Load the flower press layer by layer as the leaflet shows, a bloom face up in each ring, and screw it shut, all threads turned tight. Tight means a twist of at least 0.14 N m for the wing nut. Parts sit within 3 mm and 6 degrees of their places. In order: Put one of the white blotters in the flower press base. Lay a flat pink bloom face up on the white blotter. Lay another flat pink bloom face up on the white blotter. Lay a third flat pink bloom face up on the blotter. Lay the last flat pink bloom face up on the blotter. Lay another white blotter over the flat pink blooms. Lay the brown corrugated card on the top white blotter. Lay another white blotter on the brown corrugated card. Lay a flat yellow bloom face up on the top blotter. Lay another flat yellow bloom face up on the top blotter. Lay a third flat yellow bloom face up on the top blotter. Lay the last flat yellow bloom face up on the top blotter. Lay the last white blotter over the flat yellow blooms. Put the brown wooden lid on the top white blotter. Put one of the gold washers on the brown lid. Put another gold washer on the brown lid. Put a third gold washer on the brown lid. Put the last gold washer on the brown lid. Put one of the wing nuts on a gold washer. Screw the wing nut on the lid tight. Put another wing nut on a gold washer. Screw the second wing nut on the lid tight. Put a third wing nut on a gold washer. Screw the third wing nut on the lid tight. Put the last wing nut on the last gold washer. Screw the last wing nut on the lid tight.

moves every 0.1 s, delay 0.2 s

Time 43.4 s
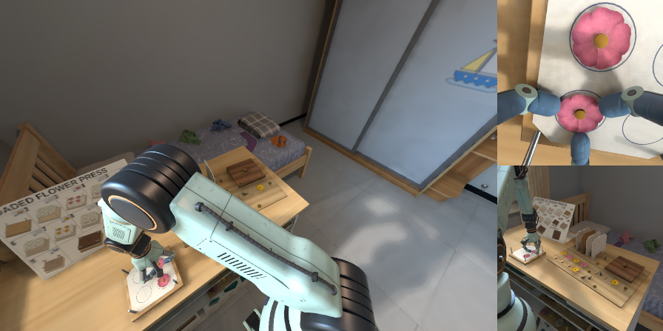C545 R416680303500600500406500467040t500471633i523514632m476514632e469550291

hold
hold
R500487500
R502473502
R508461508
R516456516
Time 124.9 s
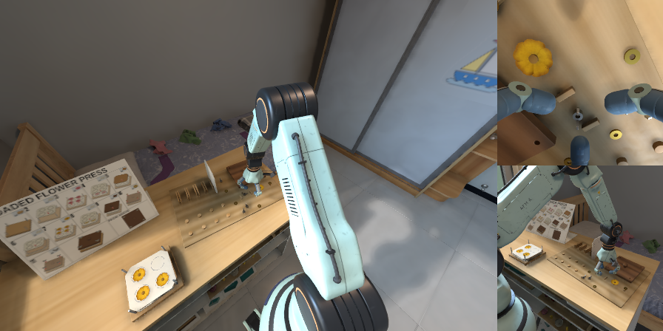C545 R511670390499600500445499416047t500468632i527516633m473516633e523543335

R511513513501497499500
R504510505
hold
hold
hold
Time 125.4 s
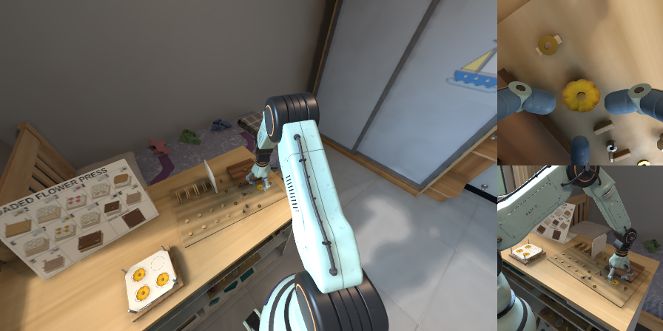C545 R517675397500600500449500414047t500468632i527516633m473516633e526548340

R499509499
R499518499
R499519499
R500515500
R500509499
hold
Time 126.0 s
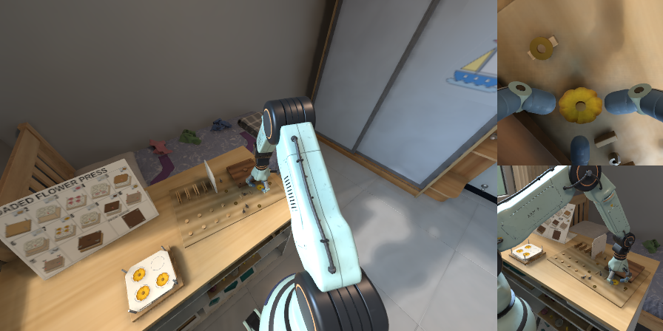C545 R517680397500600500449500414047t500468632i527516633m473516633e525552342

hold
Rt500504500i496497500m504498500
hold
Ri496497500m504497500
Rt500506500i496497500m504497500
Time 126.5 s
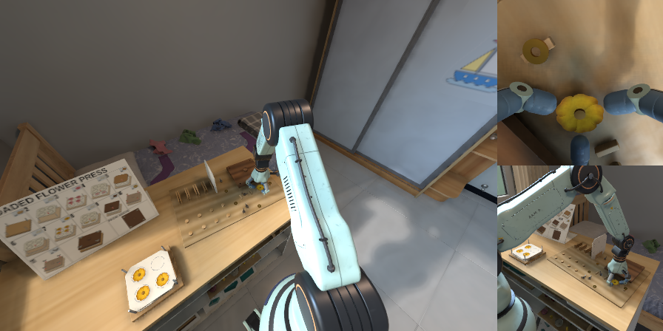C545 R517683397500600500449500414043t500470632i525515633m475515633e525553343

Ri496498500m504498500
Rt500499500i499500500m505498500
Rt500500499i497498498m503499498
Rt500503498i495496497m504497497
Rt500503499i496497498m502498498
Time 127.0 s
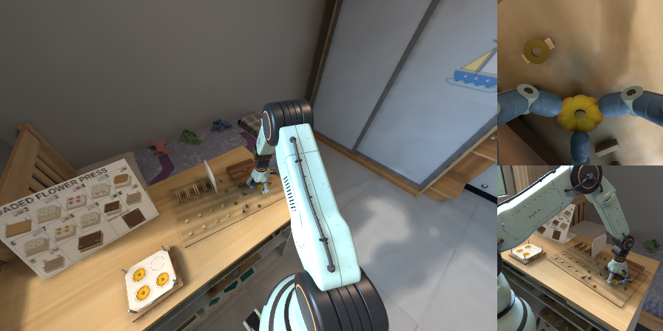C545 R517682397500600500449500414036t500473633i522513633m479512633e525553343

Ri497498498m501499499
hold
Rm502499499
Ri497498499
R500499500
R498489499
R494480494t500503499i497497499m503498499
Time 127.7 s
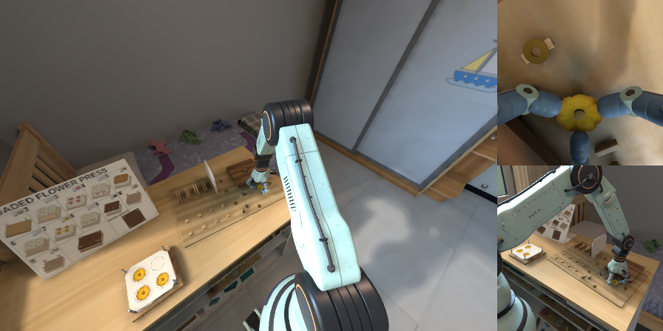C545 R517682397500600500449500414034t500473632i522512632m479512632e525553343

R480483481500502500500t500503499
R465490468500505500500i497497499
R457493461500507500500
R456493459500507500500
R455494458499507500500t500504498i496497497m503498498
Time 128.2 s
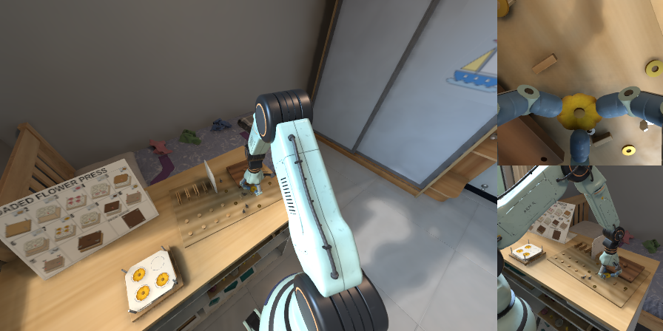C545 R506675387500600501445500417033t500474632i521512632m480511632e520545336

R455494458499507500500
R456494459499507500500
R455494459499507500500i496497498
R455494459500506501500
R455494458500507501500
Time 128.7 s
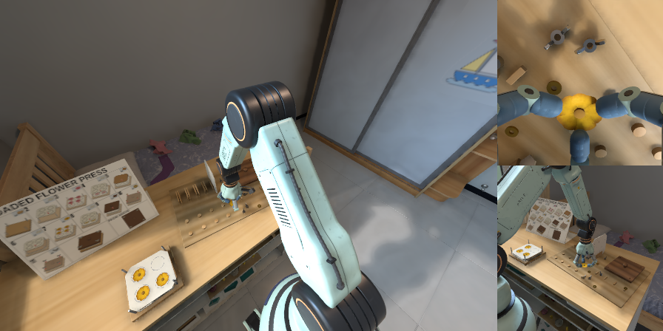C545 R481672364501600500434501425032t500474632i521512632m480511632e507538324

R455494458499507500500
R456495458499507500500
R455494458499507501500
R454494458499507501500
R455494459500507500500
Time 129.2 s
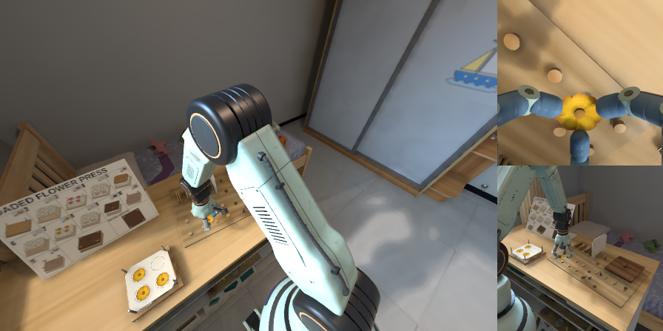C545 R454668338500600500424501435032t500475632i521512632m480511632e493534308

R455494459500507500500
R455494459499506501500
R456495460499506501500
R458495461499507501500
R462497465500506500500
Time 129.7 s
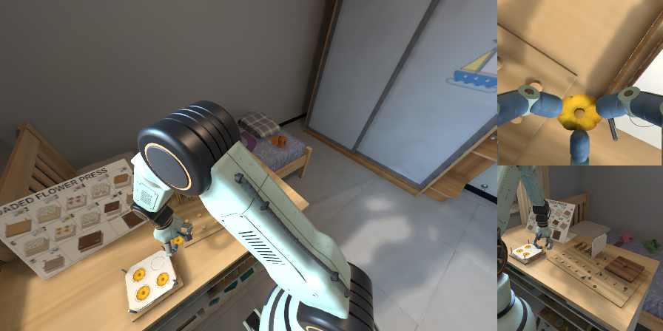C545 R431665317500600501417501445032t500475632i521512632m480511632e484536298

R474504476500504500500
R486511487499503501500
R494508495
hold
R500500500
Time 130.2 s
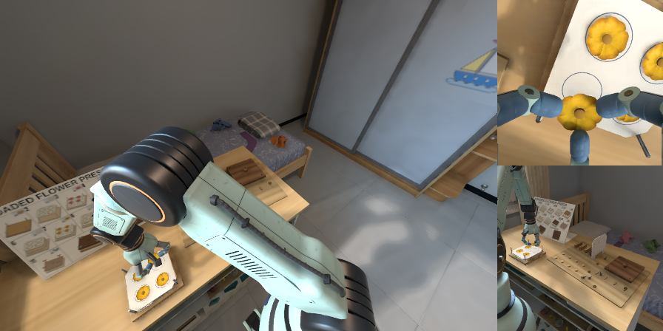C545 R417667303500600500412500453032t500475632i521512632m480511632e475541290

hold
R500502501i497496498m502498499
R500511501
R500521500
R500524500
R500519500t500503499i498497499
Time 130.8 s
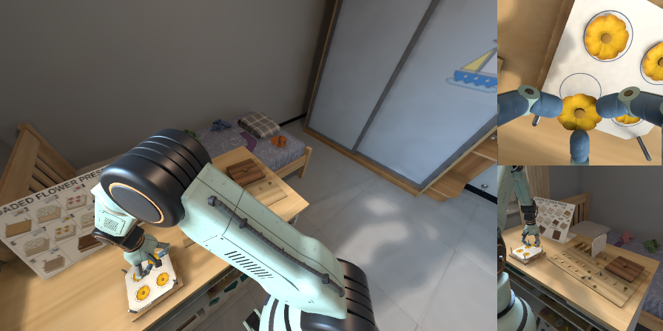C545 R416669303500600500412500452032t500475632i521512632m480511632e474543290

R500511500t500501500i499499500m501499500
Rt500499500i501501500m499501500
Rt500497500i503502500m497502500
Rt500494501i505503500m495503500
Rt500494500i506503500m493504500
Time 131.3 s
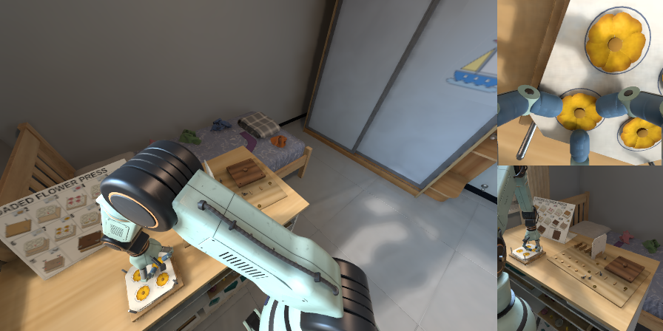C545 R416677303500600500412500452033t500474632i521512633m480511632e470548291

Rt500497500m495503500
hold
Ri501501500
hold
hold
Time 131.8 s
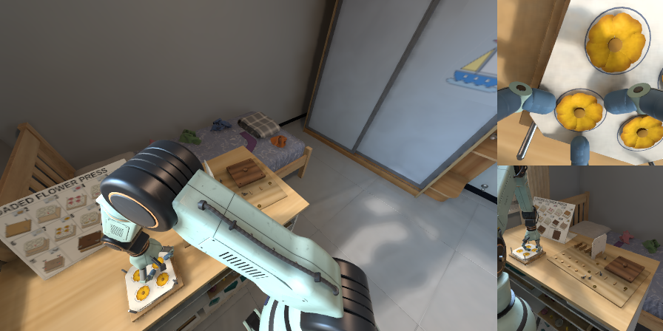C545 R416677303500600500412500452047t500468633i527516633m473515632e470548291

R500491500
R500483501
R501481503
R501485505
R500491504
R500497501
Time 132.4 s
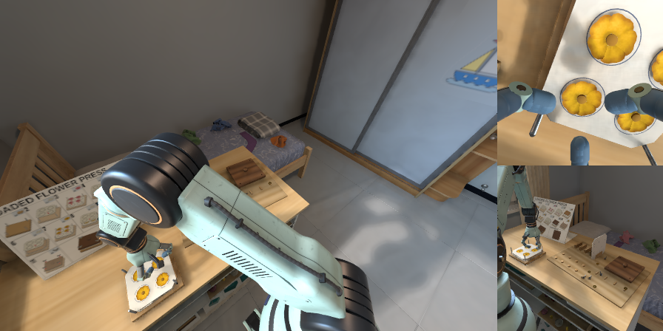C545 R416670304500600500412500452047t500468633i527516633m473516632e473544291

hold
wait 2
Rt500494505i505503505m495503505
Rt500483512i519511513m481511514
Rt500465515i529517515m471517515
Rt500461508i533519508m467519508
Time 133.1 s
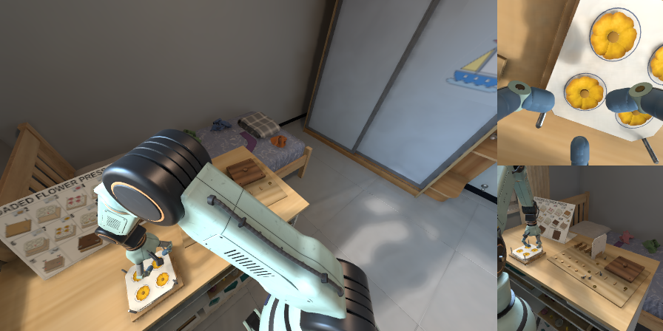C545 R417669304500600500412500452054t500465636i530518636m470517636e474543291

Rt500470501m478513502
Rt500483498i515508498m485509498
Rt500493499
hold
Ri501501500
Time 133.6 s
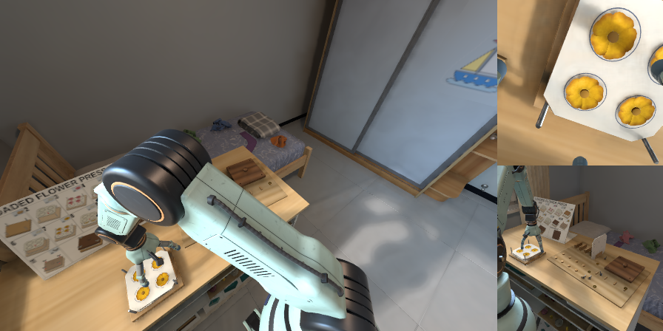C545 R417669304500600500412500452142t500419647i569540647m431540647e474543291

R500496502t500512500i490495500m510494500
R502486506t500513500i489494500m511494500
R506481516t500511500i491495500m510494500
R512482533t500507500i491495500m510495500
R517484546t500505500i490494500m510494500
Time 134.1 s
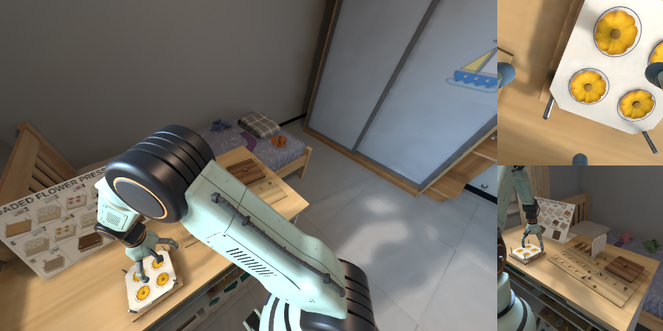C545 R417665306500600500412500452125t500430647i561535647m439535647e476541291

R519484553t500505500i491494500m510494500
R519484554t500506500i491495500m510494500
R520484553t500507500i490495500m510494500
R520484553t500508500i490495500m510494500
R520484554501499500500t500508500i490494500m510494500
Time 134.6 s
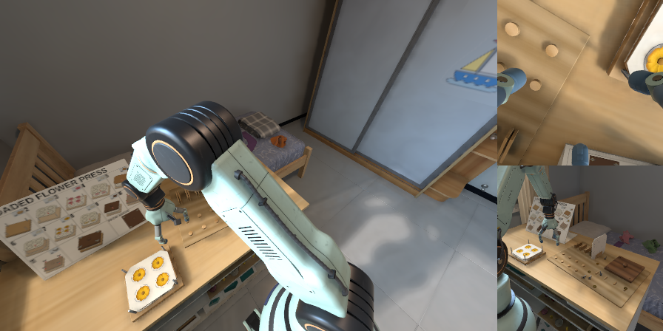C545 R427656333499600500412499452098t500439647i548528647m454527647e484537301

R519485554t500509500i490494500m510494500
R519485553t500508500i490494500m511494500
R520485553500500499500t500509500i489494500m511494500
R520484554t500512500i489493500m511494500
R520484555t500512500i489493500m510494500
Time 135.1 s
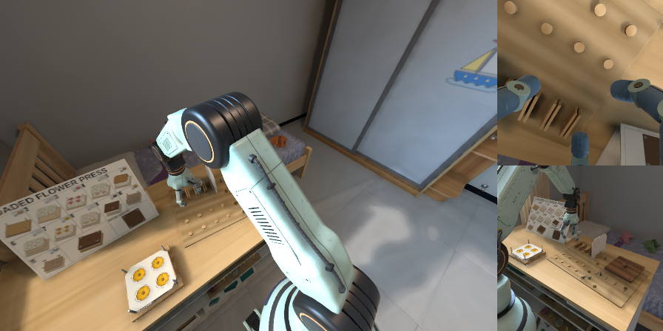C545 R438647362499600500413499452065t500452647i533519647m469518647e492538312

R520484554t500513500i495497500m505497500
R519485552501499500500t500514499i495497499m503498499
R517486548t500502499i496498499m503498499
R514492540t500503498i491495497m507496497
R510503526t500501500i499500500m501500500
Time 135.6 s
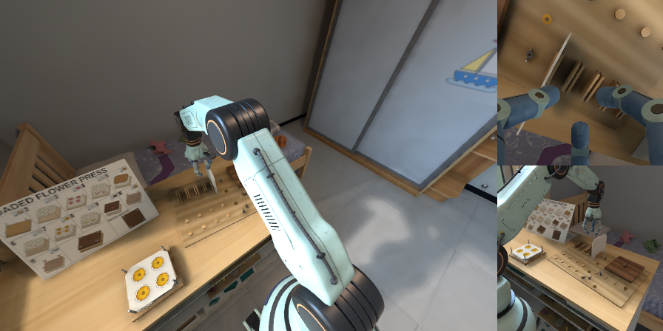C545 R449638392500600500413500451035t500472647i521512647m479512647e497546325

R505509513t500506499i497499499m503499499
R501505505t500506499i497498499m503498499
R500501501t500502501i502501501m497501501
R500500499500500500500t500499500i501500500m499500500
Rt500503499i497498498m503498498
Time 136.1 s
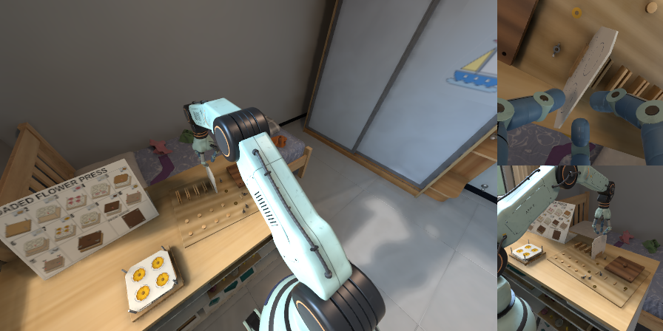C545 R452639402500600500413500451024t500477645i516509645m484509645e498554332

R499503500t500504501i497499501m502499501
R497510501t500502501i499499502
R496515501t500503501i500500502m500500502
R496516500t500502500i499499500m501500500
R497514500t500507497i492495495m508496496
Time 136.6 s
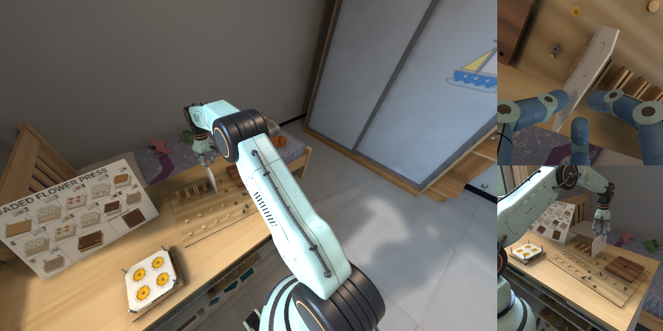C545 R452642402500600500413500451022t500479647i515509647m484509646e498555333

R499514500t500502499i497498499m502499499
R500510500t500505498i493496497m507496497
Rt500507497i491495495m509494495
R500501500t500499502i505503502m496502502
Rt500499501i500500501m500500501
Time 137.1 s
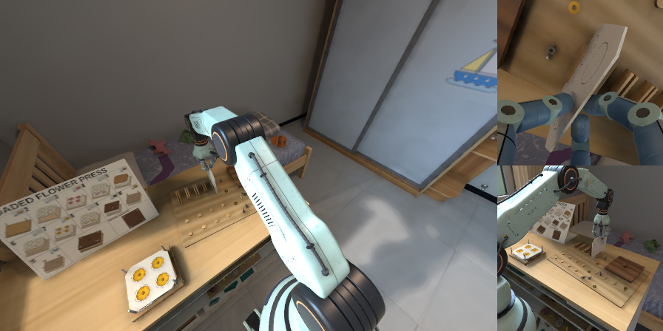C545 R451648402500600500413500451008t500485644i509505644m490506644e496559334

Rt500509496i489494494m511494494
Rt500520488i475486481m524486482
Rt500520488i476486480m523487481
Ri477487481
Rm522488483
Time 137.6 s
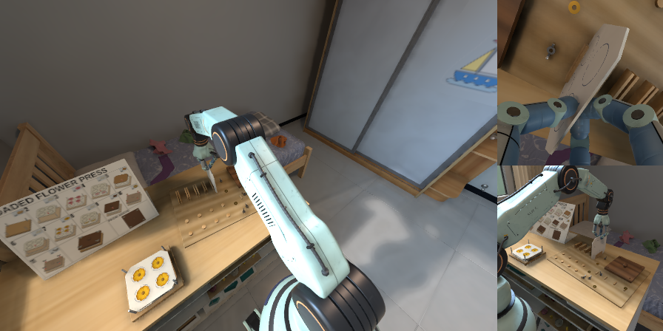C545 R451649402500600500413500451000t500490643i505503642m494503642e496559334

Ri478487482
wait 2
R500489500i477487481m522488482
R500476499
R499462496
R497456489501499500500
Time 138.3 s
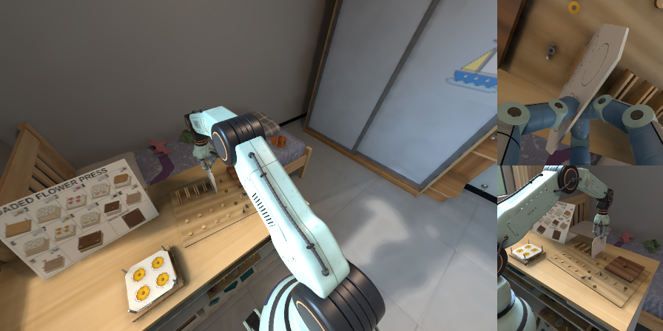C545 R451647402500600500413500451000t500490643i505503643m495503642e497558334

R494465471507494498500
R491478453513489497500
R488490443516485496500
R488499441518483495500
R488505441519482495500
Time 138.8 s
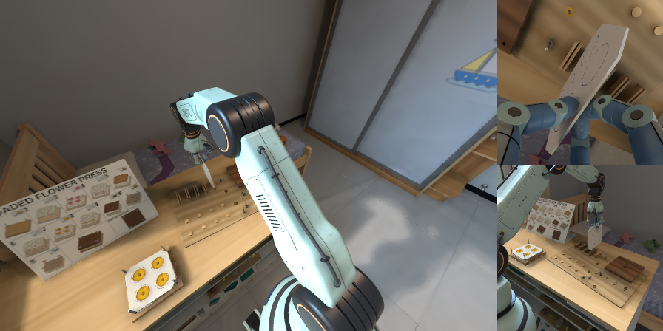C545 R448629390501599511418507444000t500490643i505503643m495503642e499539319

R489507442519482495500
R489510442519482495500
R489513444518482495500
R489516445518482496500
R489517444519482496500
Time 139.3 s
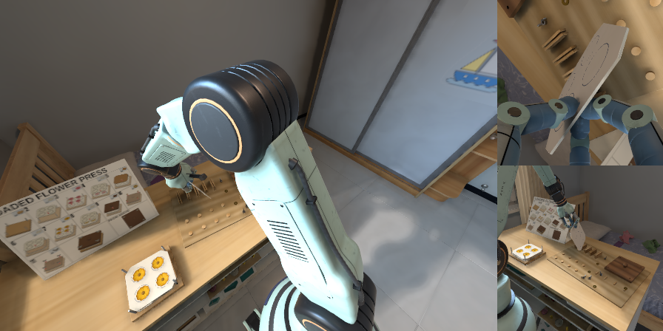C545 R441632356499587549445541427000t500490643i505503643m495503642e500522292

R489518445519482496500
R489518446519482496500
R489519445520482496500
R489518446519482496500
R489518445519482496500
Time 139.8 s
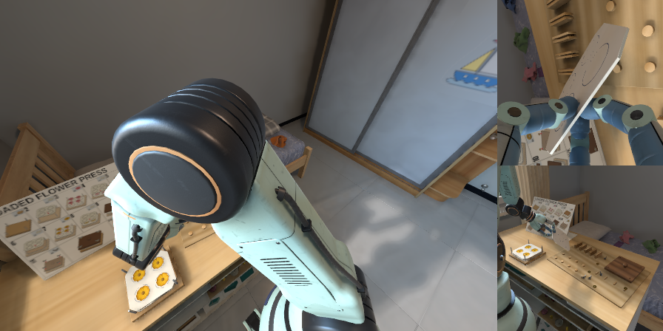C545 R435640328485567573472568432000t500490643i505503643m495503642e490525280

R490518446519482496500
R490519446520482496500
R489519448519482496500
R490518450518483496500
R492517457516485496500
